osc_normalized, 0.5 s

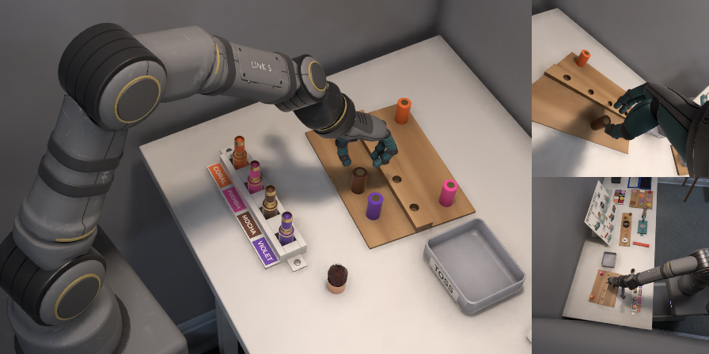R 542 -14 79, 0 0 -100, 86 -51 0, 30, tips 13 18 105, 20 61 105, 5 61 105. Base. Camera -61 -569 1107, 36 48 -80, 80 -60 1

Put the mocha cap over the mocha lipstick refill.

[-0.001, 0.002, -0.097, 0.000, 0.000, 0.000, 0.24, 0.000, 0.000, 0.000, 0.000, 0.000, 0.000, 0.000, 0.000, 0.000, 0.000, 0.000, 0.000]
